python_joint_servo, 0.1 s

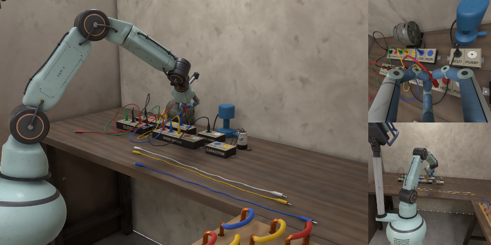R joints 24 20 94 66 47 50, 603 -102 158, 59 41 -69, -24 -73 -64, 4, tips 0 -8 131, 11 7 133, -9 0 130. Torso joints 134. Base. Camera -681 -1248 560, 72 64 -26, 67 -74 -1
arm.servo_j([0.425, 0.356, 1.641, 1.146, 0.829, 0.880])
arm.gripper.move(0.004)
arm.move_thumb(0.000, -0.008, 0.131)
arm.move_index(0.011, 0.007, 0.133)
arm.move_middle(-0.009, 0.000, 0.130)
torso.move(0.134)
base.move(0.000, 0.000, 0.000)

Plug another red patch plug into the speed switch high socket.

arm.servo_j([0.401, 0.416, 1.742, 1.500, 0.710, 0.499])
arm.gripper.move(0.000)
arm.move_thumb(0.000, -0.002, 0.127)
arm.move_index(-0.003, -0.001, 0.123)
arm.move_middle(0.002, -0.001, 0.123)
